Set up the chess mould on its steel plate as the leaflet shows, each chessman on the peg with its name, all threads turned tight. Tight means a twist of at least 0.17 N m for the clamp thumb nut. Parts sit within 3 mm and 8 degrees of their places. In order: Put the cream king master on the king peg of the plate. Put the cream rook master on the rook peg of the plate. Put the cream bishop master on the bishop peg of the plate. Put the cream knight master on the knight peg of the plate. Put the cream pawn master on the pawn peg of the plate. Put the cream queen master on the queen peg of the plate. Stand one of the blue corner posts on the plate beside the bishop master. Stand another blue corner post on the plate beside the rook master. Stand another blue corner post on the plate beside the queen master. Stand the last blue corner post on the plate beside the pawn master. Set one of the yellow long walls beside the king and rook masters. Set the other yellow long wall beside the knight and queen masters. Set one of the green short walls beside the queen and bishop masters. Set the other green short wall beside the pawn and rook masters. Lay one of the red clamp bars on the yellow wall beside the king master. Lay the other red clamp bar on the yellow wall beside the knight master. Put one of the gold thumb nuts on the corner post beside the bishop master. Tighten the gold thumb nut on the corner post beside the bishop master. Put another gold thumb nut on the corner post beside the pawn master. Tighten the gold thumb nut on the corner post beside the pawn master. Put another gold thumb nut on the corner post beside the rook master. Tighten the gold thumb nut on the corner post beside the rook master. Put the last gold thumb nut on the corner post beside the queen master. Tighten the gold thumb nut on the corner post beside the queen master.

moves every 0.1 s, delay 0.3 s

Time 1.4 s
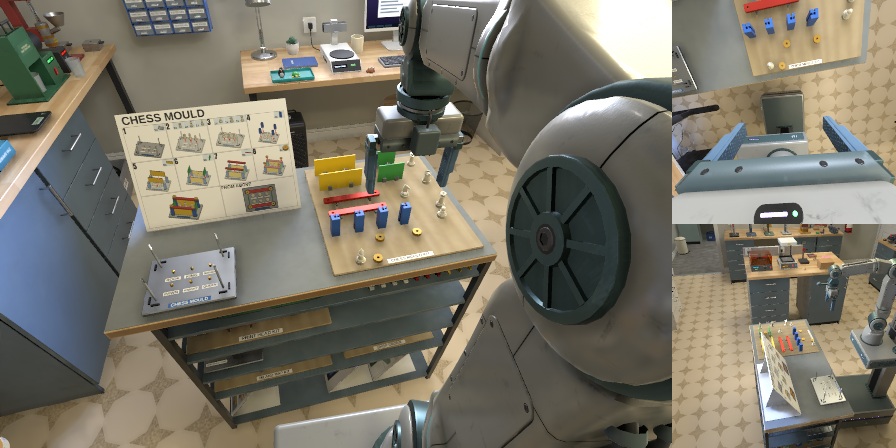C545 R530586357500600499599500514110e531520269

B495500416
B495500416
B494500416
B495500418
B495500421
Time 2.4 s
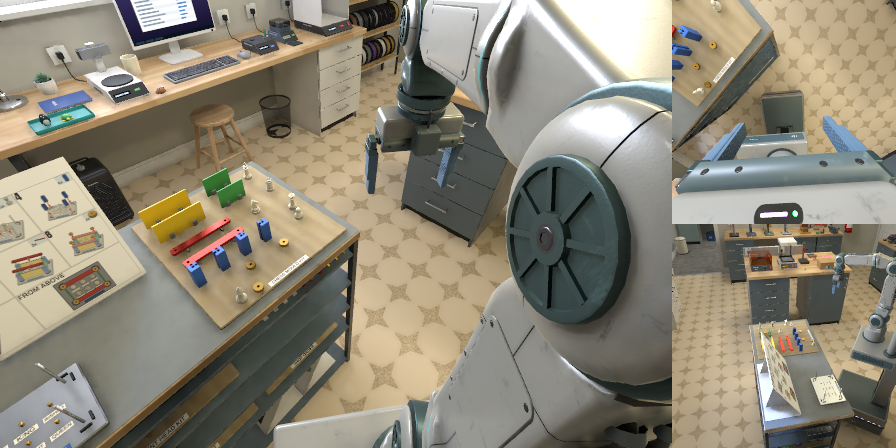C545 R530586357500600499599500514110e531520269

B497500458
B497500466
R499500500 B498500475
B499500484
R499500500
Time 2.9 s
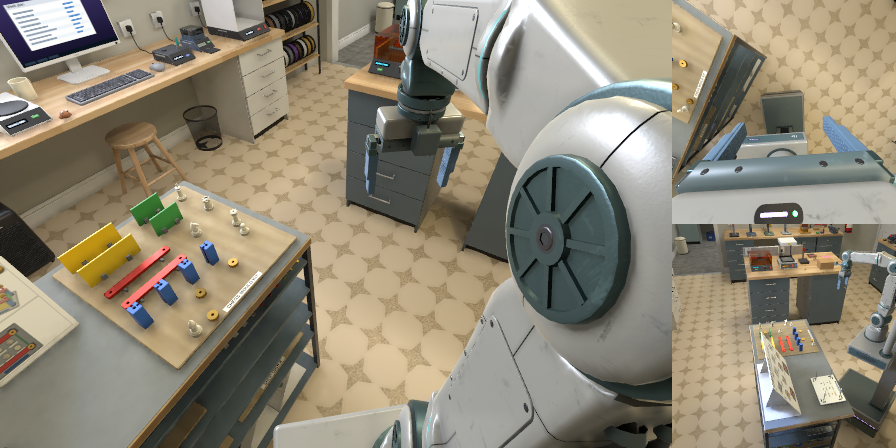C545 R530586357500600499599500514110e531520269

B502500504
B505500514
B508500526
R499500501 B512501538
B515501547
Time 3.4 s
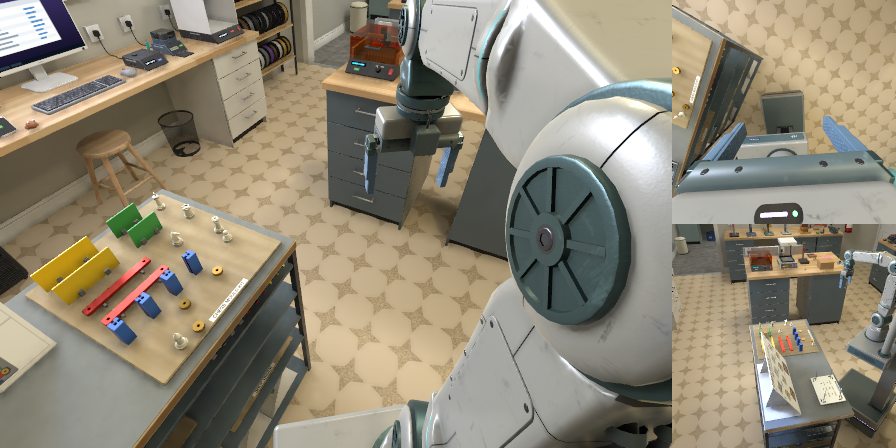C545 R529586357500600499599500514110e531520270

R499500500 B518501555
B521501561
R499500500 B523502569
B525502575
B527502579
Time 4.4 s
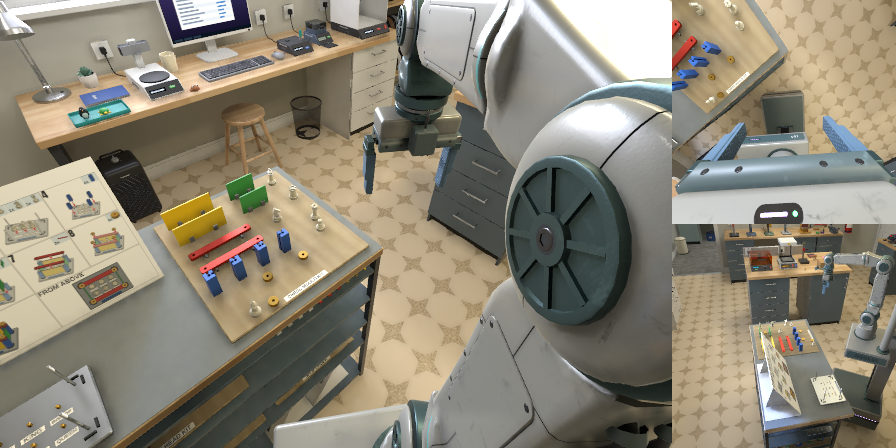C545 R529586357500600499599500514110e531520269

B524502569
B522502565
B520502559
B517501549
B514501539
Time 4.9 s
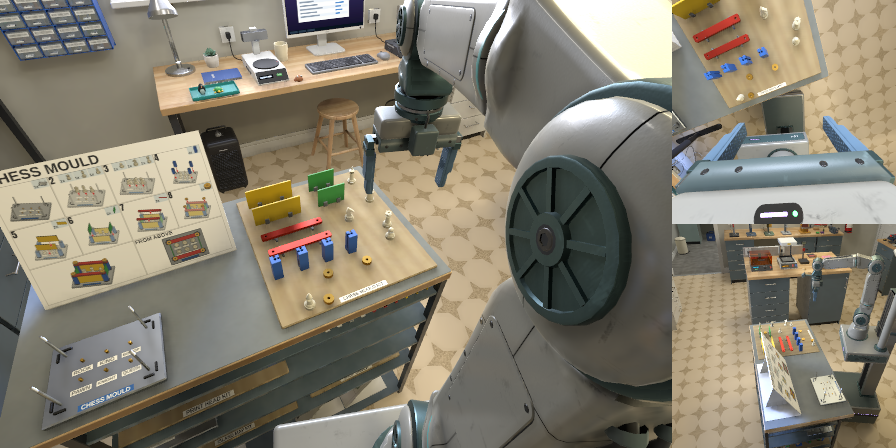C545 R529586357500600499599500514110e530520270

R501499499 B511501530
B507501521
R501500500 B503501510
hold
R501500500
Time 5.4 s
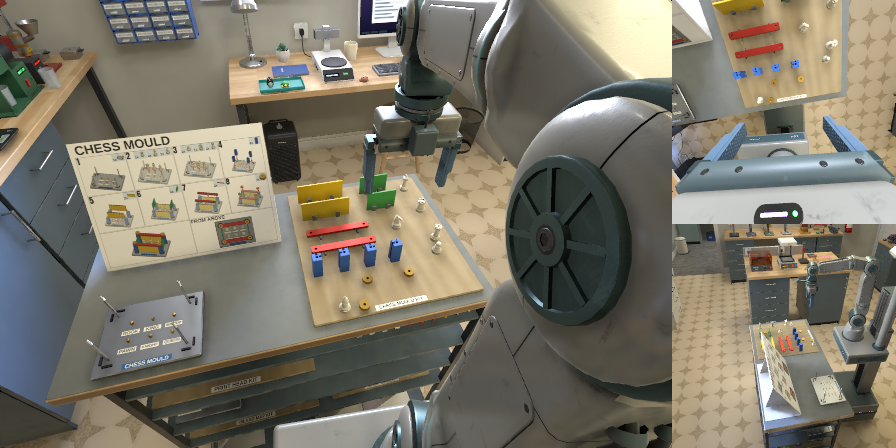C545 R529586357500600499599500514110e531520269

hold
hold
R500499500 B500500500
R500494500e500494500
R500487500e500486500
R500480500e500480500
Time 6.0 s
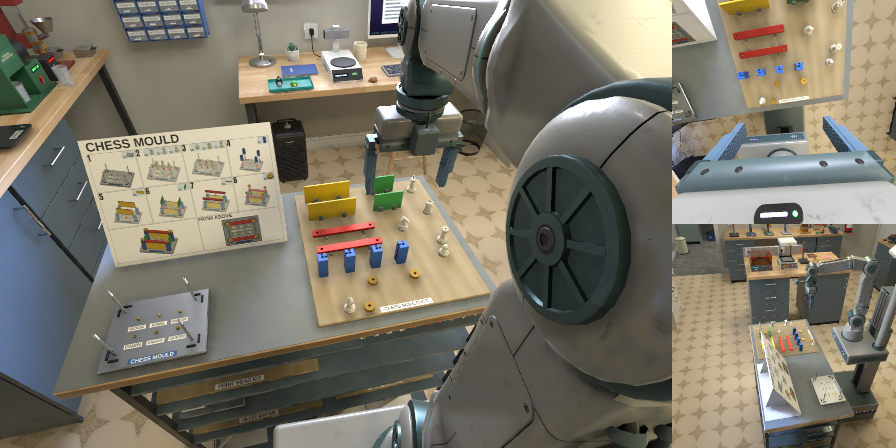C545 R529586357500600499599500514110e531520269

R500475500e500479500
R500473500e500479500
R500477500e500479500
R500480500e500479500
R500481500e500479500
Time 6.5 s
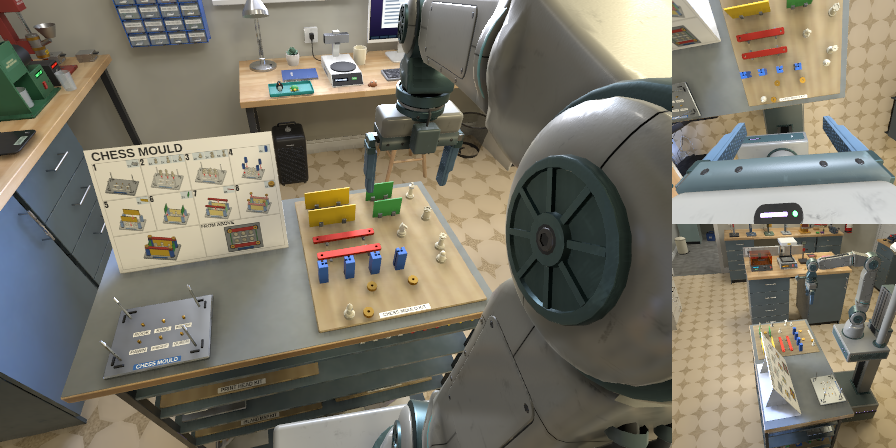C545 R529585357500600499599500514110e531520269

R500480500e500479500
R500480499e500479500
R500485500e500479500
R500493500e500487500
hold
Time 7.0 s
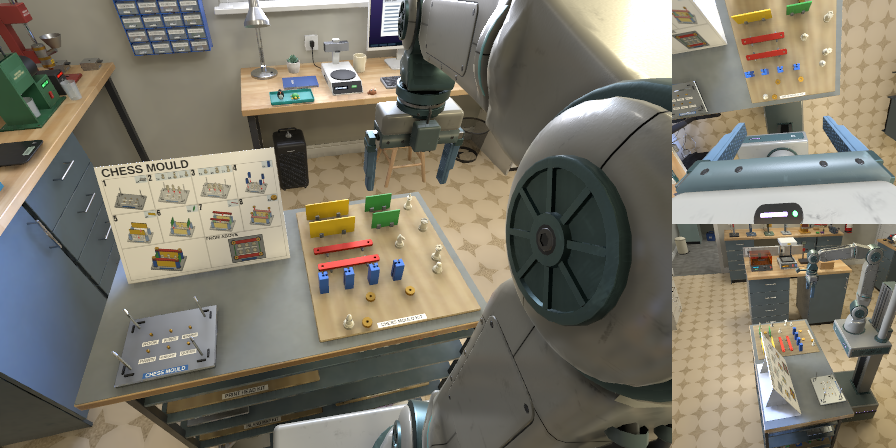C545 R529584357500600499599500514110e531519269

hold
hold
hold
R503506509500501500460
R507514519500503500460
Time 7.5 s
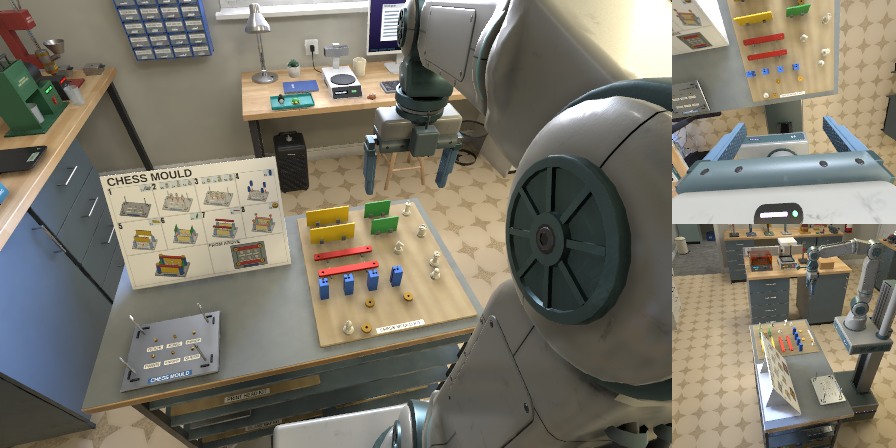C545 R529586357500600499599500514110e531520269

R511523531500505500460
R513528538500507500460
R513531541500507500500
R514532542501507500500
R514532541501507500500
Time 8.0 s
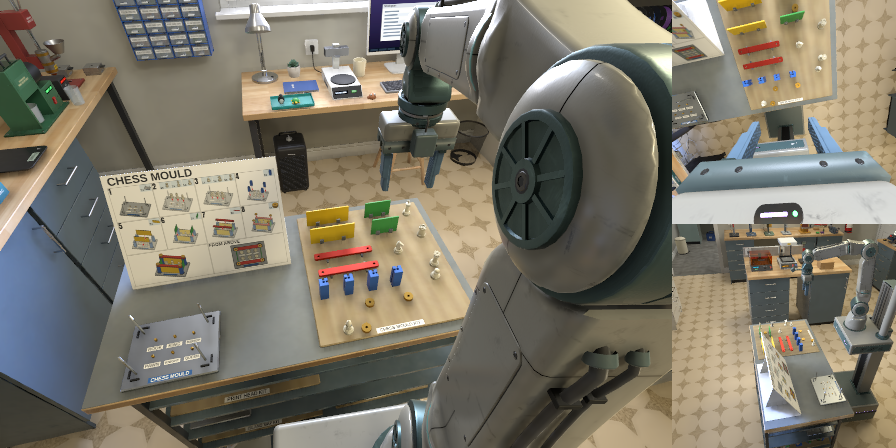C545 R533595368500600499600500508038e533521282

R514532541500507500500
R514532542500507500500
R514532542501507500500
R514531542501507500500
R514531542501507499500
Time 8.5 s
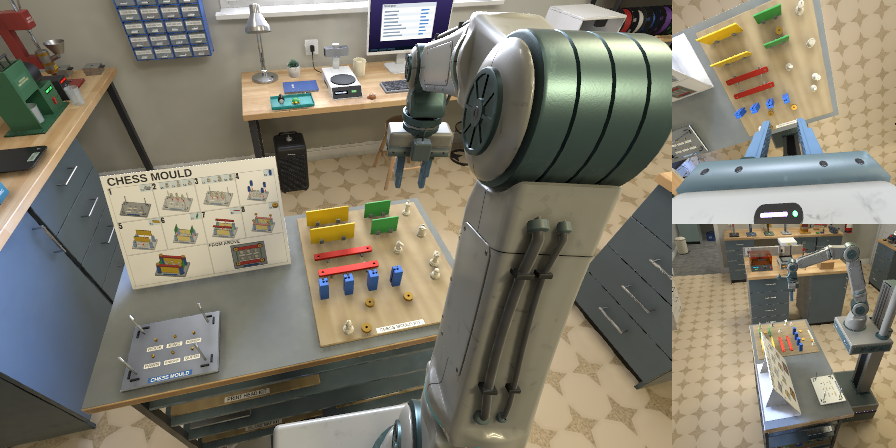C545 R540610388500600498600500496037e537526302

R514532542501508499500
R514531541501507500500
R514531541501507500500
R514531542501507500500
R513532542501507500500
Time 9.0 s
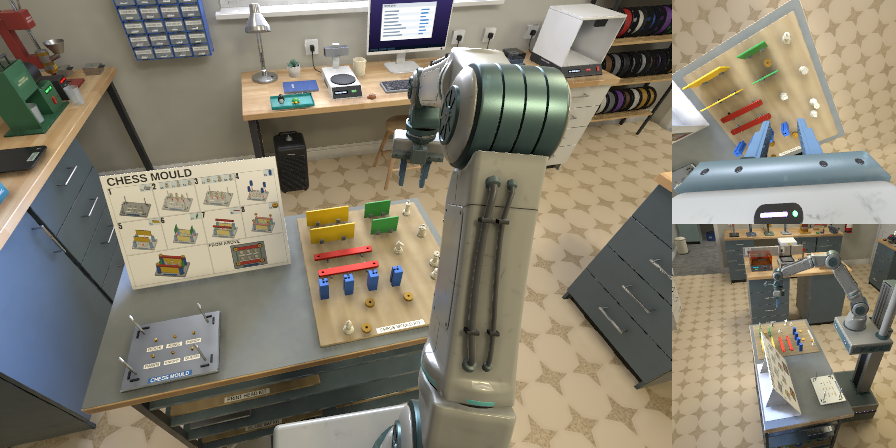C545 R547627411500600499598499482037e541539325

R514532542501507500500
R514532542501507500500
R513532541501507500500
R510534532500505500500
R506534521500504500500
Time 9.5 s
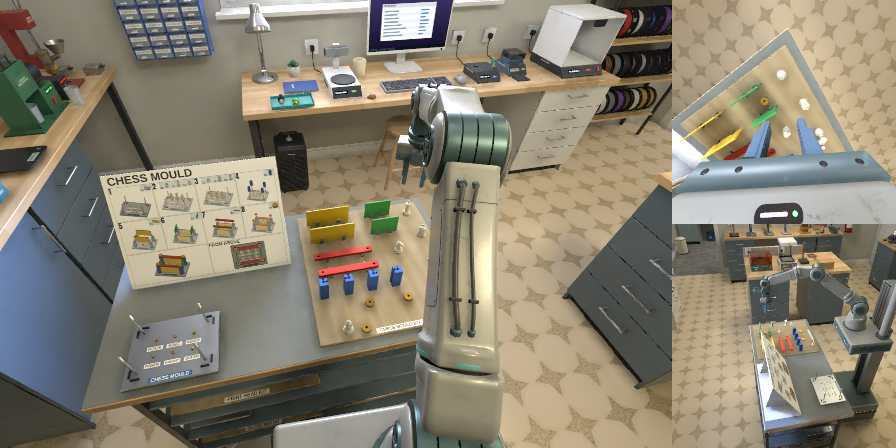C545 R556646435500600499595500469037e545567350

R503528511
R501520504
R501510501
hold
hold
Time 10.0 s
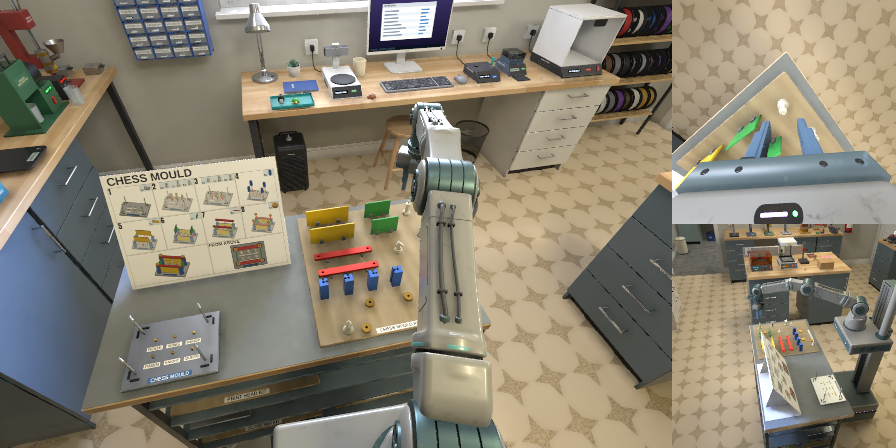C545 R559661445500600499593500463037e546588359

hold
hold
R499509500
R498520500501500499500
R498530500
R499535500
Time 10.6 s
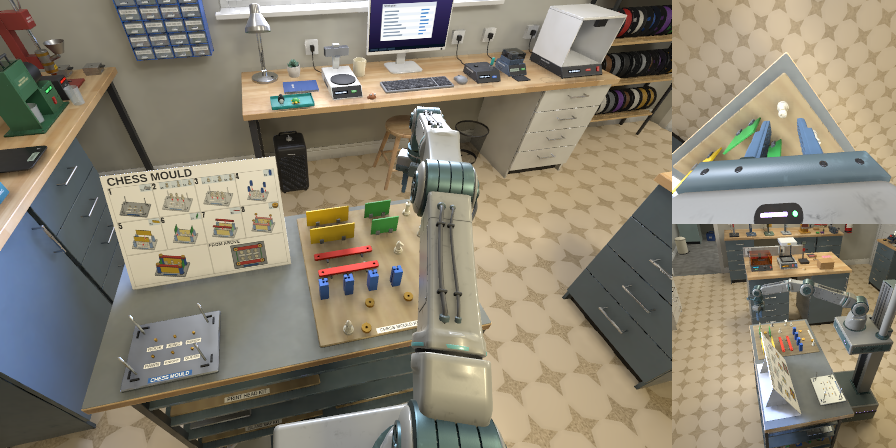C545 R559664445500600499593500463037e546590360

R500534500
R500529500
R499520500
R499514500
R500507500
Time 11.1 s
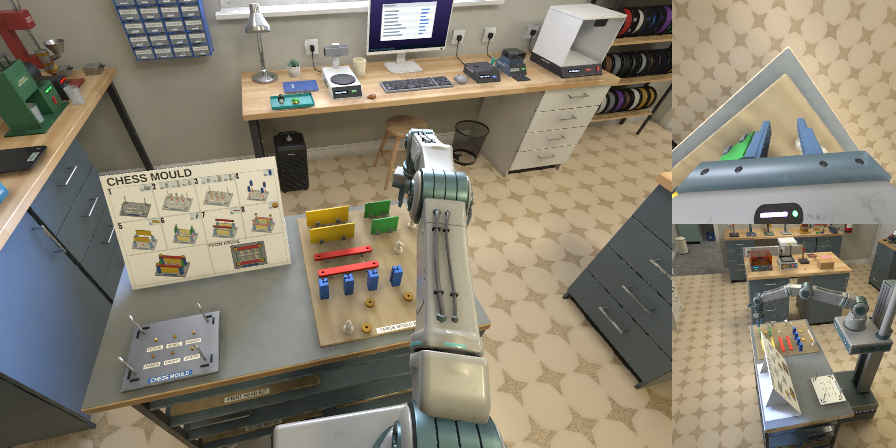C545 R558679445501600500593499463037e546595361

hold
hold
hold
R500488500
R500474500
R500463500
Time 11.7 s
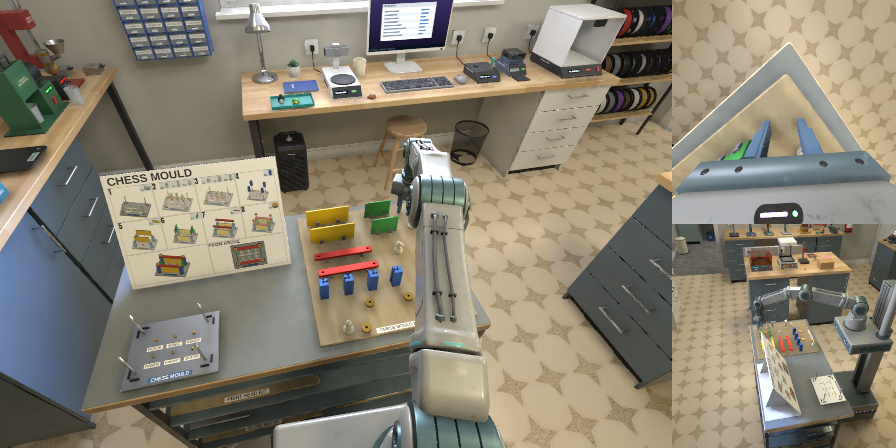C545 R558685445501600500593499463037e546599362

R500462499
R500468500
R500478500
R500489500
hold
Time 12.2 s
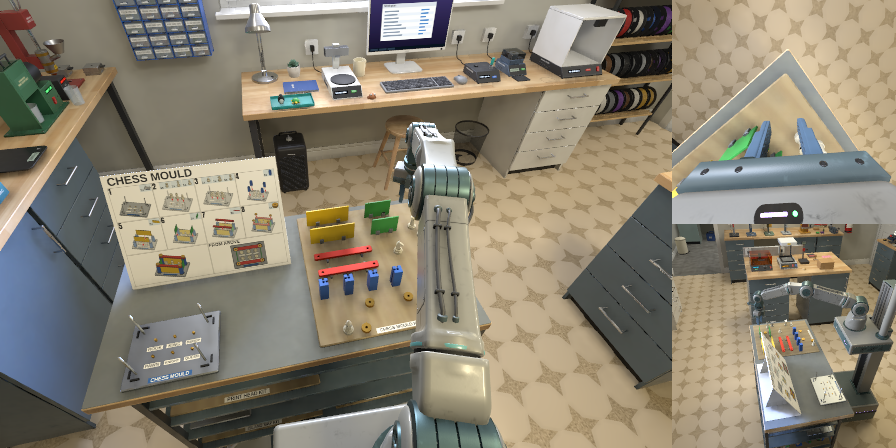C545 R558671445501600500593499463037e546591360

hold
hold
R501501490500496500500
R503501478500493500500
R505501467500490500500
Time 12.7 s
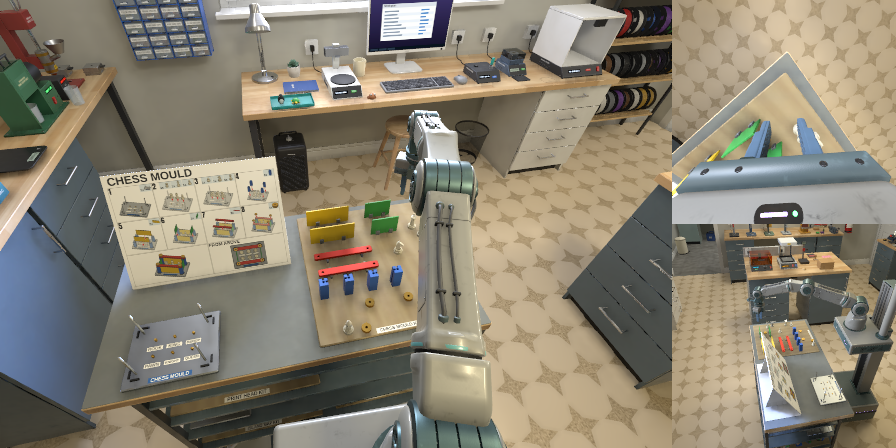C545 R558665445501600500593499463037e546589360

R505505464499488501500
R503519474499491501500
R501532488
R500537497
R501532500
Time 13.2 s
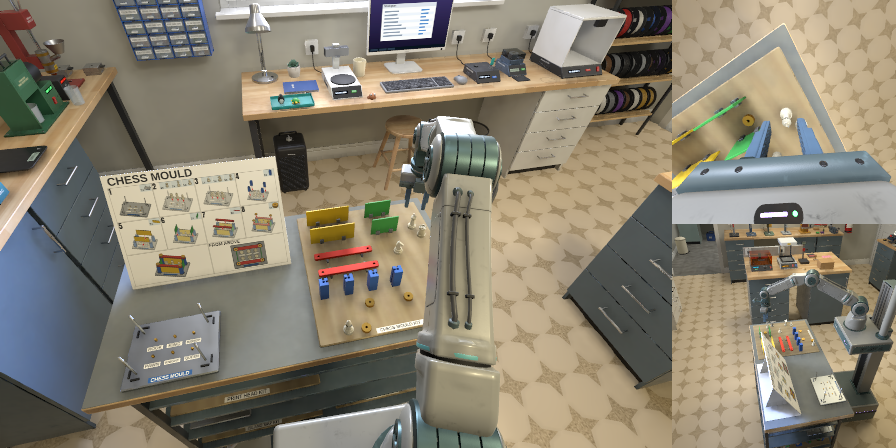C545 R560669431500600500598500479037e548572353

R501523500
R500515500
R500508500
hold
R500500500
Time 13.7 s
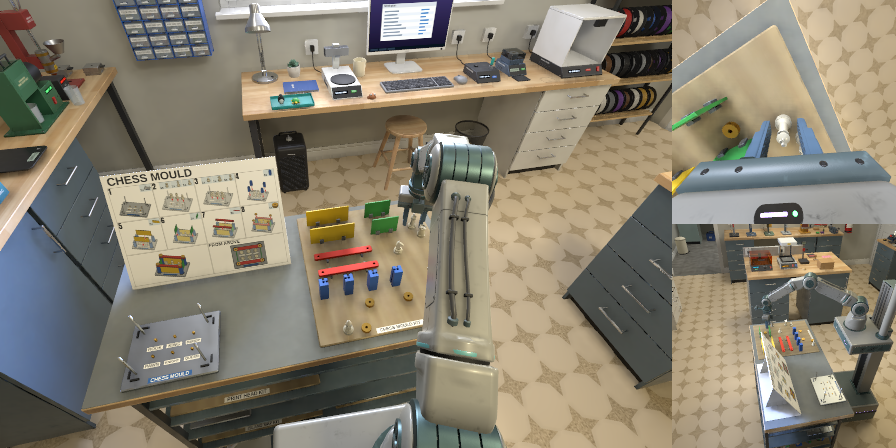C545 R560683430500600499598500479037e549579355

hold
R500500500500500500463
R500500500
hold
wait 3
R500498500
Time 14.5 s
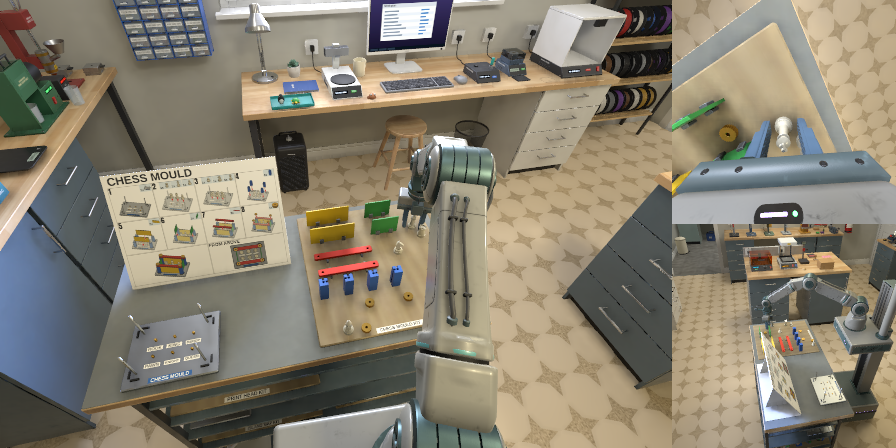C545 R560684430500600499598500479032e549580356

R500488500
R500476500
R498461498500499500500
R493452495500498500500e498471486
R481454489500495500500e493466482
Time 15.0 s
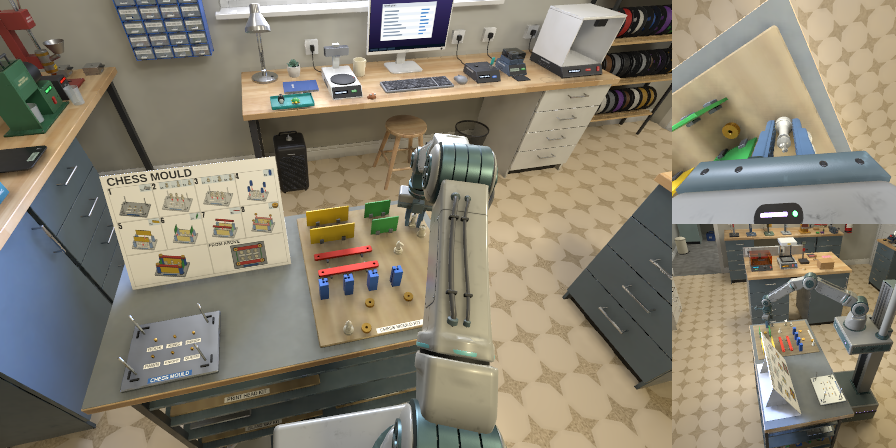C545 R560681430500600499598500479023e549579355

R470465481500493500500e487465480
R459480475499490500500e483468481
R453492472499489500500e481473483
R452499472500488500500e481477484
R451500472500488500500
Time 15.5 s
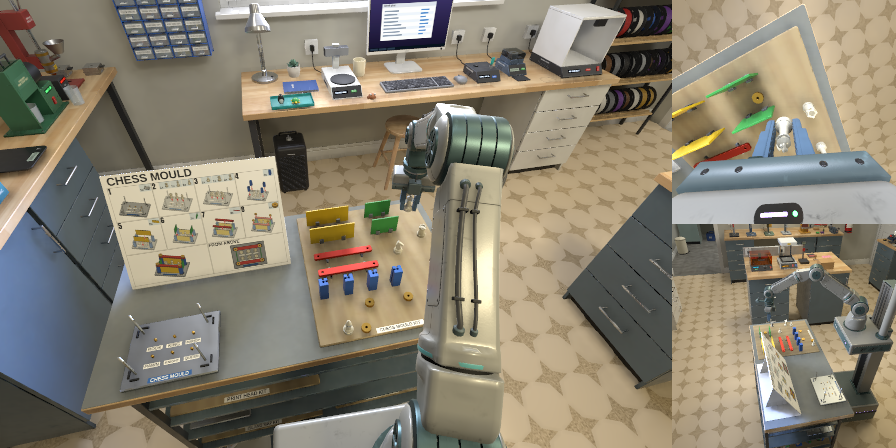C545 R548660423500600500600500490023e544559345

R452500471499488500500
R452500471499488500500
R452500471500488500500
R452500471500488500500
R452499471500488500500
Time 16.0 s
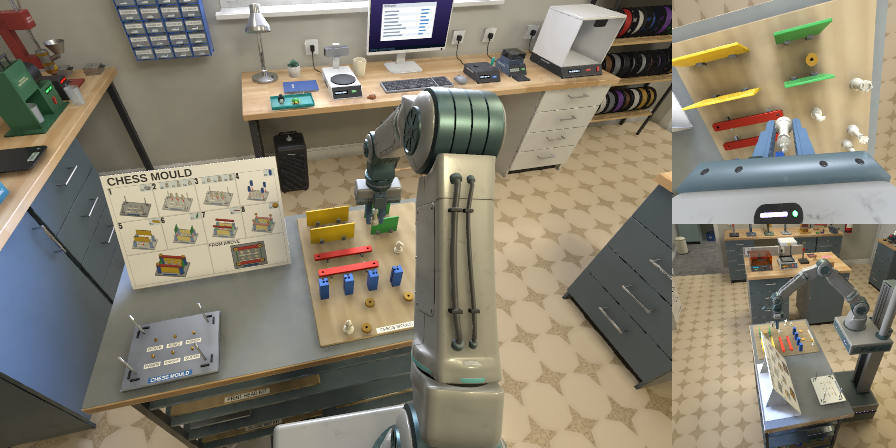C545 R525659409500600499599500510023e535550339

R452500471500488501500
R452500471499489501500
R452500471499489500500
R451500471500488500500
R452500471500488500500
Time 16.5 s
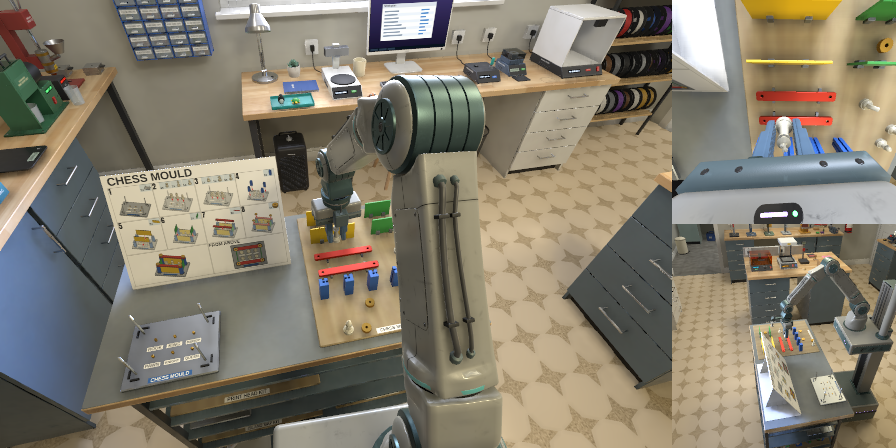C545 R499660393500600500595500532023e525544331

R452499471500488500500
R452500471500488500500
R452500471500488501500
R452500471499488501500
R452500471499488500500
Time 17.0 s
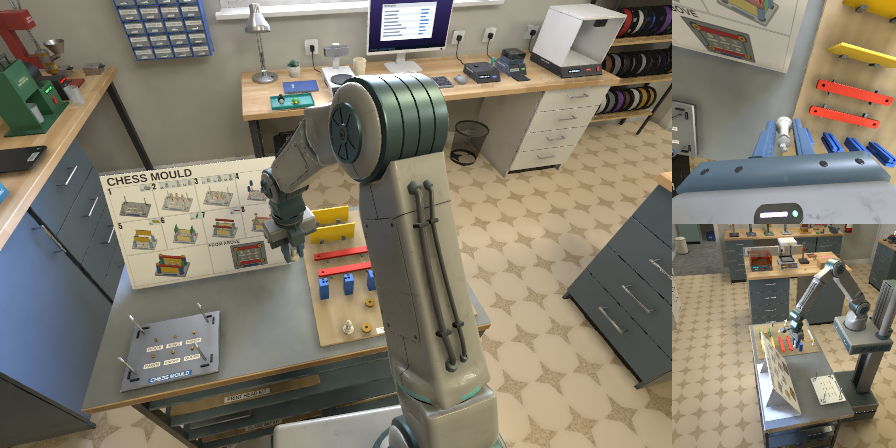C545 R473659378501600500585500552023e513542326

R451500471500488500500
R451500471500488500500
R452500471500489501500
R453500471500488501500
R452500471500488500500
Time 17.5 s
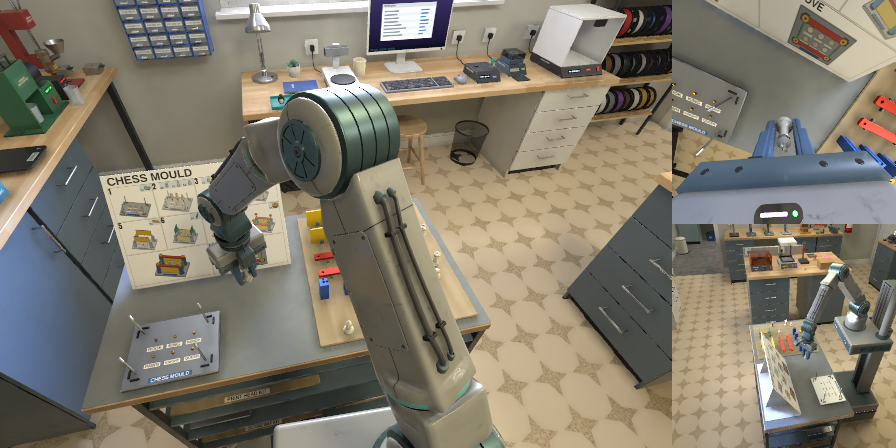C545 R447659362500600499571500570023e501543322

R452501471500488500500e475514497
R453503472500488500500
R458511475500490501500
R464521478500491501500
R476531486500494500500
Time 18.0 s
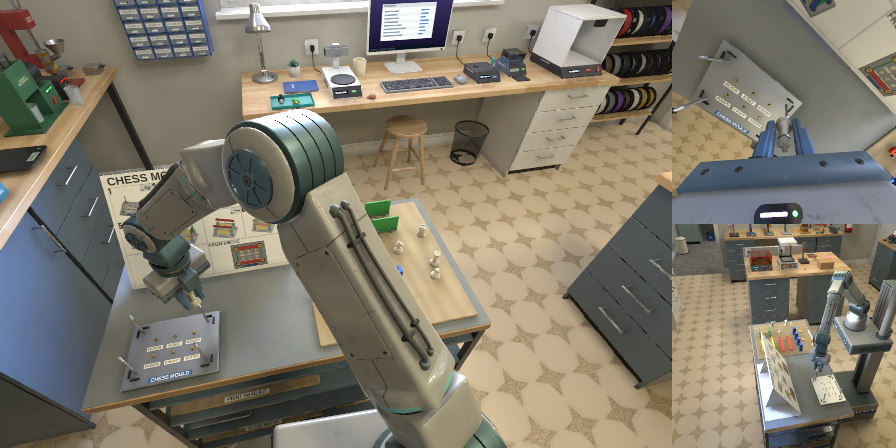C545 R421660347500600499554500584023e488548320

R488535493
R497529498500499501500
R500520499
R501510500
hold
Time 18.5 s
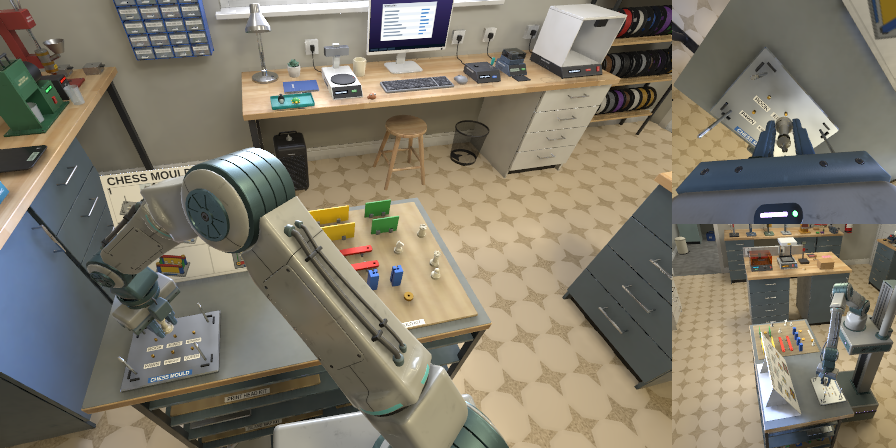C545 R407674339501600499545501590023e475560320

hold
hold
hold
R502505502
R503510504501500499500
R502511503
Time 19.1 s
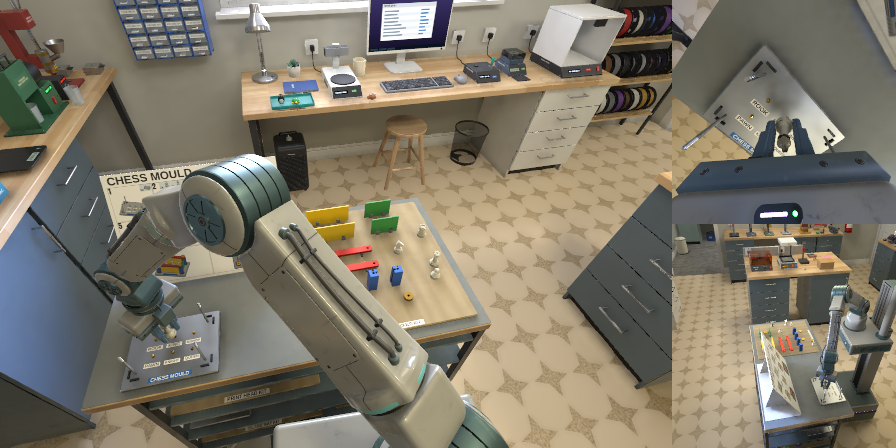C545 R407677339500600499544501590023e473562321

R500508501
R500507500
R501507500
R501505500
hold
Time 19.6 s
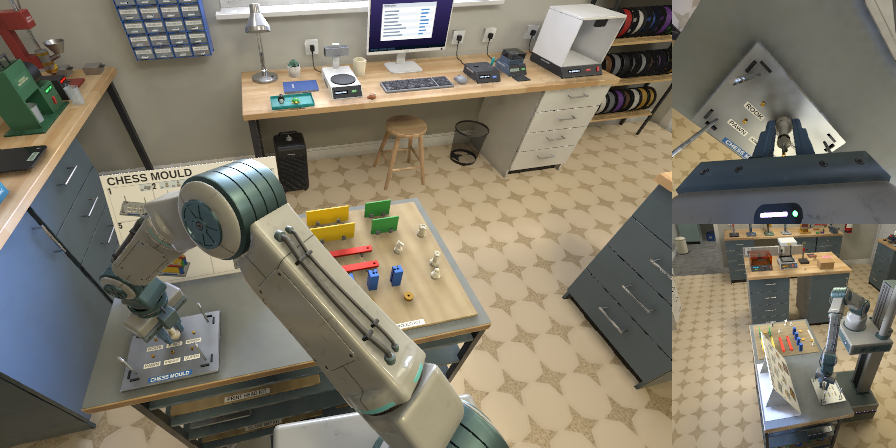C545 R408681340501600500544500590023e472565321

hold
R501501500
R501501500500500500510
R501501500500500500507
R500498500
R500487500
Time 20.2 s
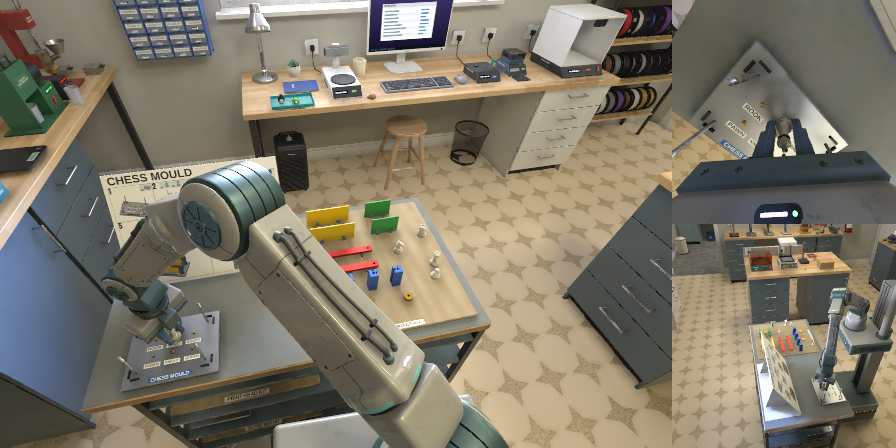C545 R408683340500600500544500590034e471565322

R500475499
R500464499
R502458501
R512458507
R525464513499501500506
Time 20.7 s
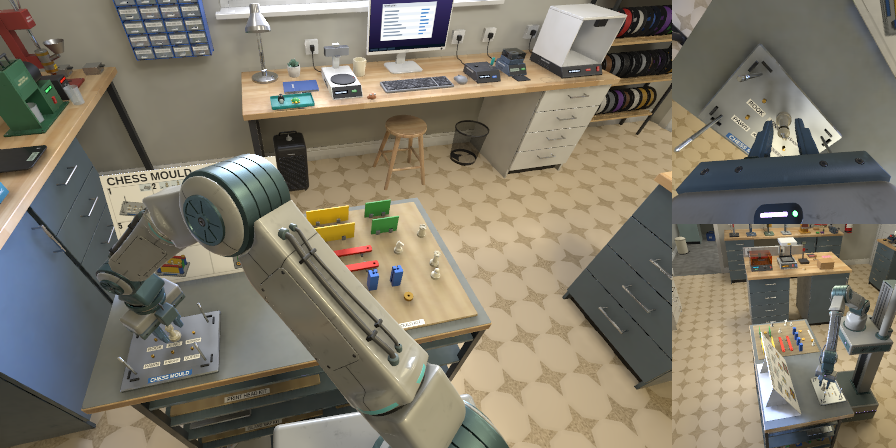C545 R408676340500600500544500590030e473562321

R537478519
R545492524500502499500
R549499526
R549500526500502500500
R549500525
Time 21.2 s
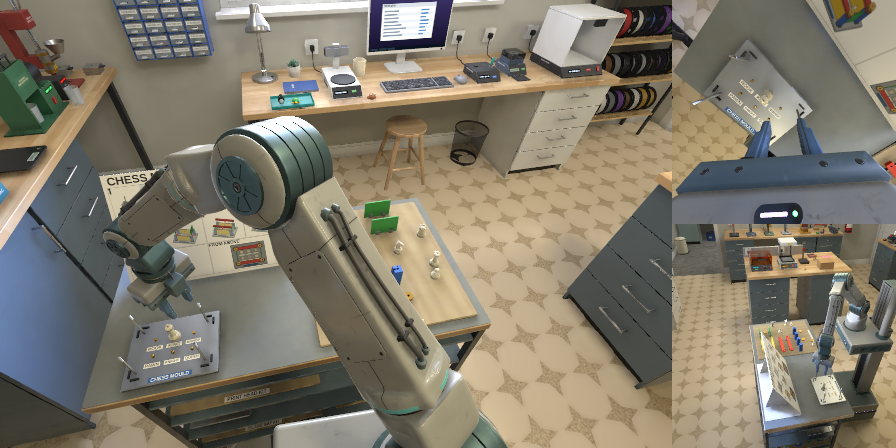C545 R422659347500600500545500589036e488548320

R549500526500501500500
R549500526500502499500
R549500526
R549500525500502500500e529495508
R549499525
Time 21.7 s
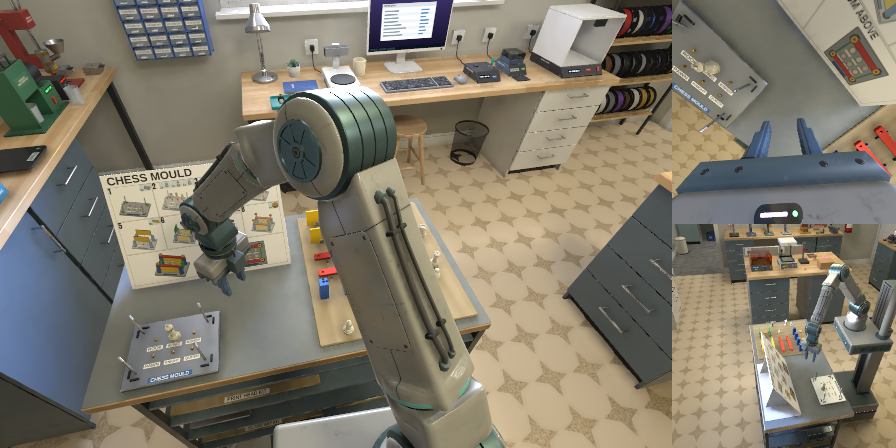C545 R446659360500600500548500588036e501543322

R550500526500501500500
R549500526500502500500
R549500525
R549500525500502499500
R549500526
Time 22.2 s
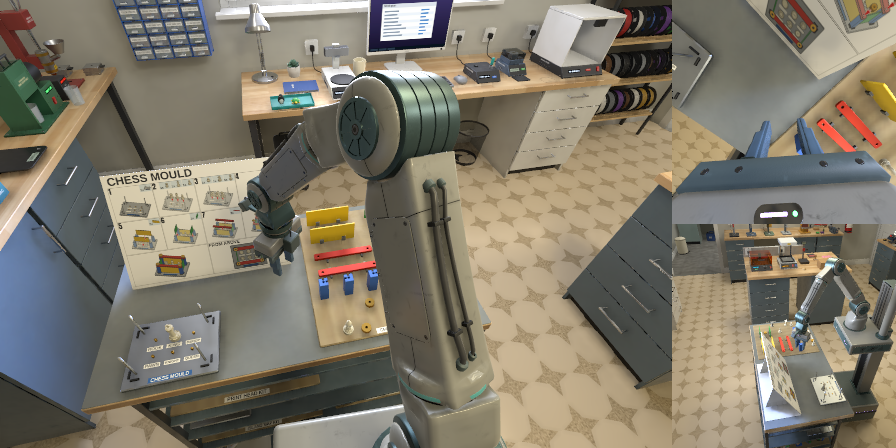C545 R473659373500600500550500587036e516541326

R549500526500501500500
R549500525500502500500
R549500525
R549500525
R550500526501502500500
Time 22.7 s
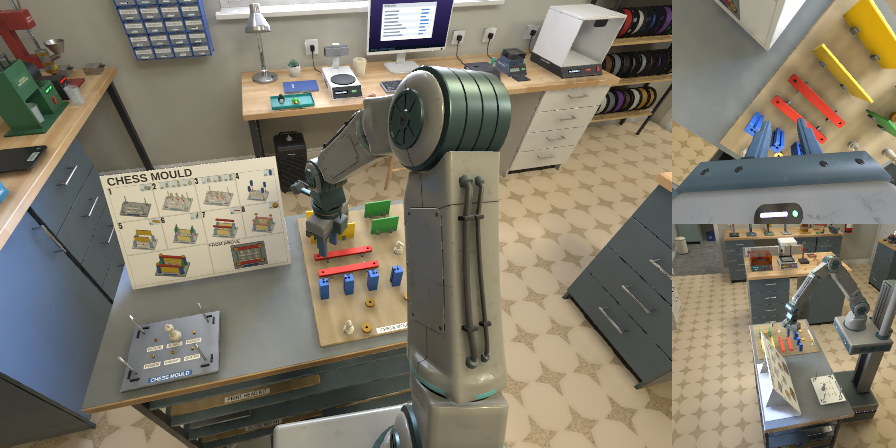C545 R501659388500600499553501585036e531542329

R550500526
R549499525500502499500
R548500525
R548500526500502500500
R549500526
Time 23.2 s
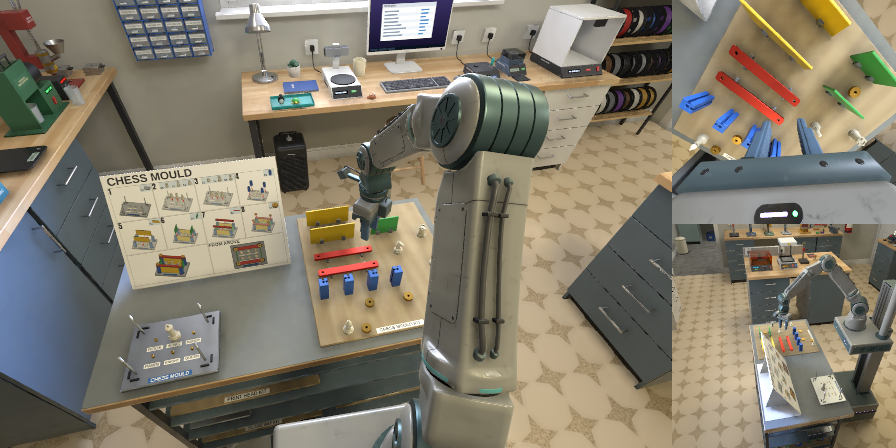C545 R528659402500600499556500583036e544547334

R549500525
R549501525501502499500
R547505524
R537516519500501500500
R524526513
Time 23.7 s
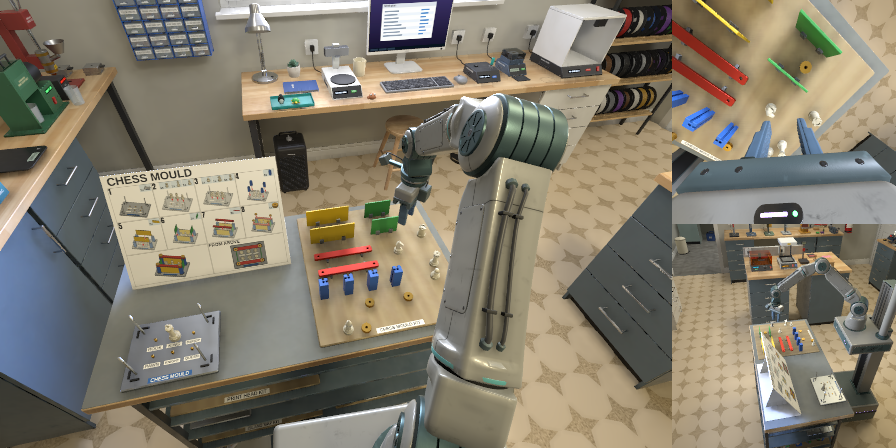C545 R551659414500600499557501582036e553554338

R512526507
R504520502
R500510500
hold
hold
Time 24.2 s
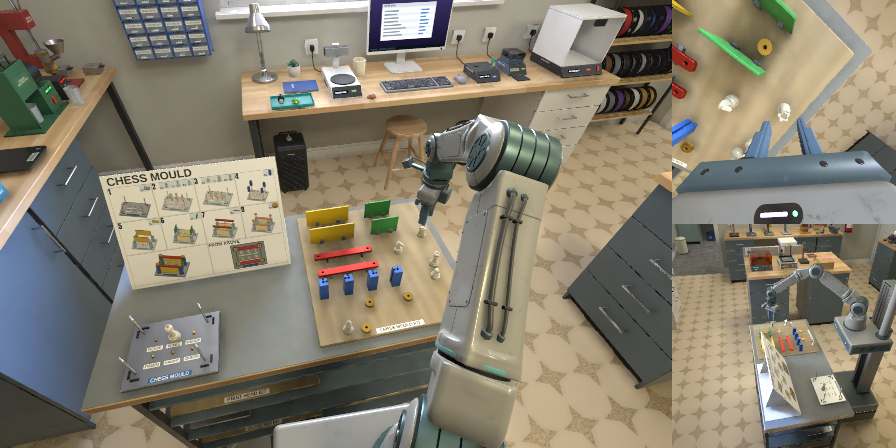C545 R566669422500600499559501581036e561566345

R500500500
R500502500
R500510500
R499519500
R499526500
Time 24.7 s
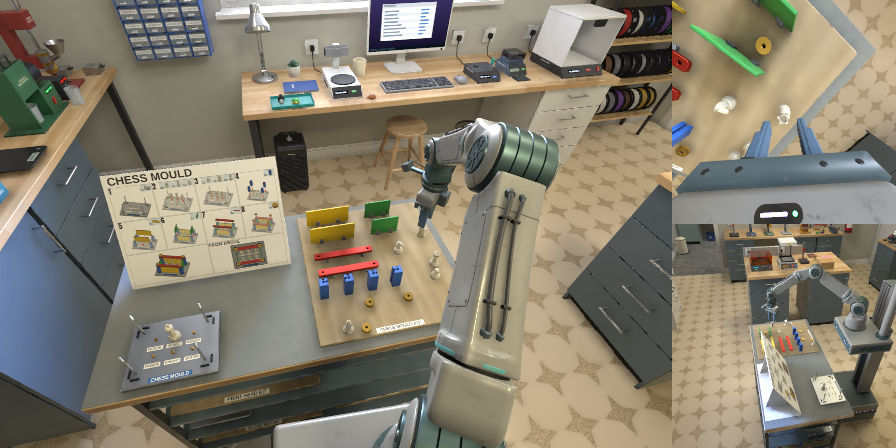C545 R566671422500600499559500581036e561567346

R500527500501501500500
R500522500
R500515500
R500507500
hold
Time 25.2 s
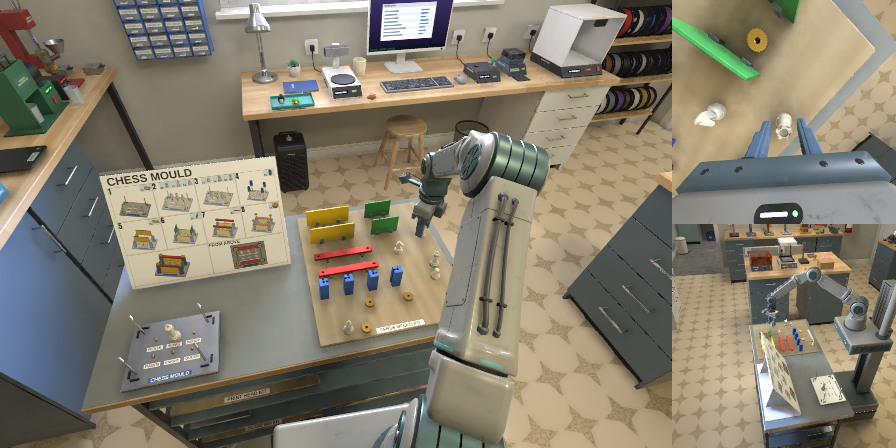C545 R566683422500600500559500581036e562573349

hold
hold
R500500500500500500463
hold
hold
hold
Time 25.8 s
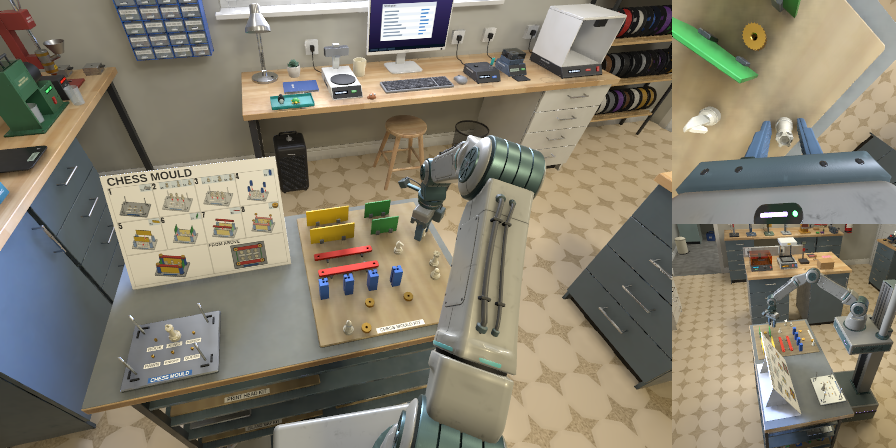C545 R566685422500600500559500581036e562574350

R500498500
R500489500
R500477500
R500462499e502481488
R497452498
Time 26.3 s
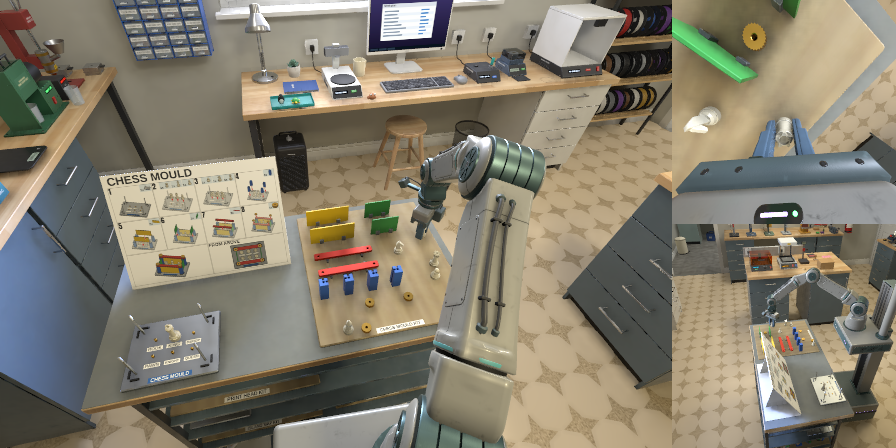C545 R566684422500600500559500581023e562574350

R489450494499498501500
R477455489499497501500
R465470483500496500500
R456485478500495500500
R452495476499495500500
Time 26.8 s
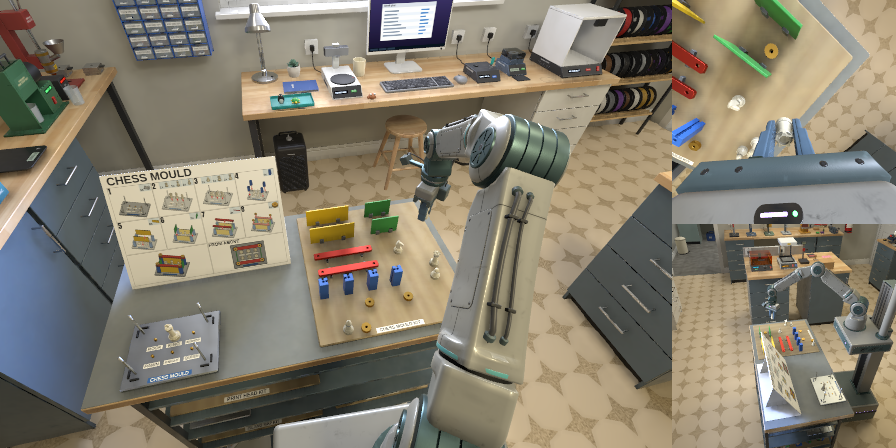C545 R562662420500600500558500582023e561563343

R451499476499495500500
R451500475500494500500
R450500475500494500500
R450500475500495500500
R451500476500495500500
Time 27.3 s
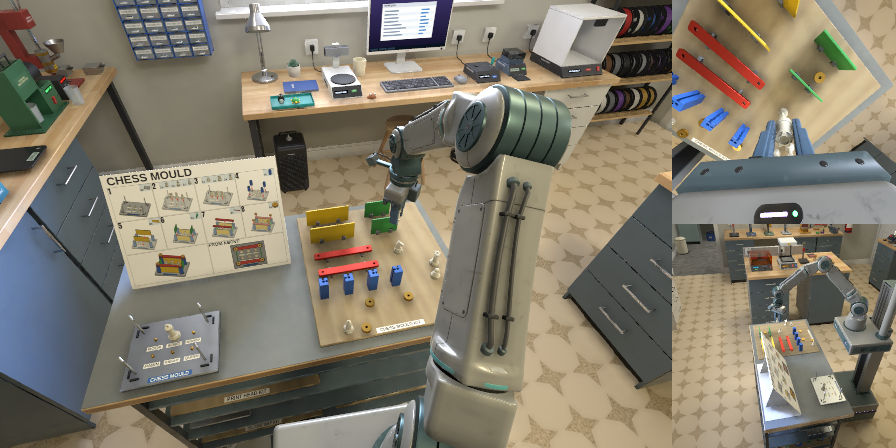C545 R538656408500600500550500586023e551550335

R451499475499494500500
R451500475499494500500
R451500475500495500500
R450500475500495501500
R450500475500494501500
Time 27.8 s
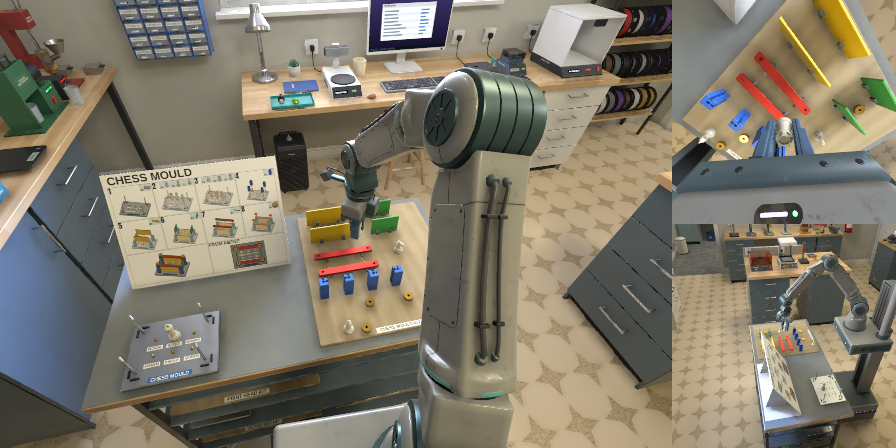C545 R509656393501600500540500592023e536542330

R451500476500494500500
R451500476500494500500
R451500475499494500500
R451500475499495500500
R450500475500495500500
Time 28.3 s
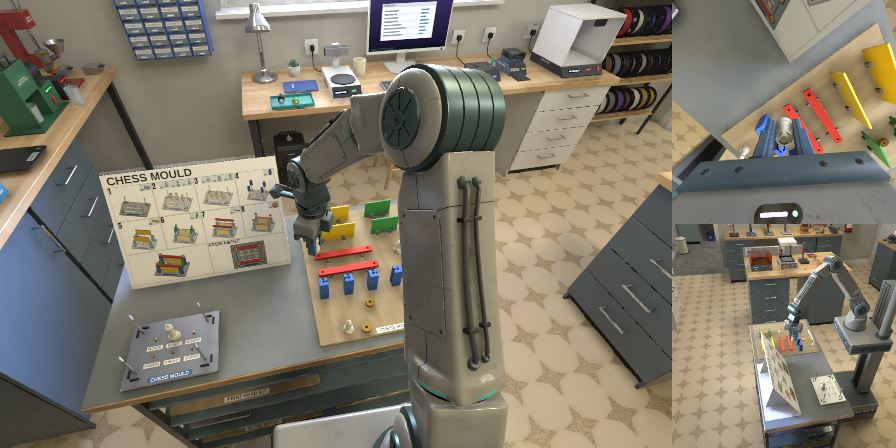C545 R483656380501600500530500595023e524540327

R450500475500494500500
R451500475500494501500
R452500476500495501500e477506500
R451500476500495500500e475508500
R450500475500494500500e473510499
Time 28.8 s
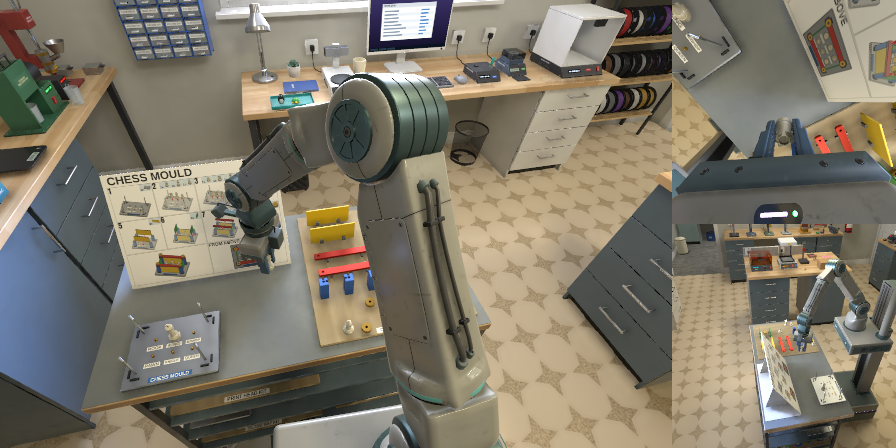C545 R456656367501600500520500598023e511542325

R451500475500494500500
R451500475500494500500
R451500475500494501500
R451500475500495501500
R451500475500495500500
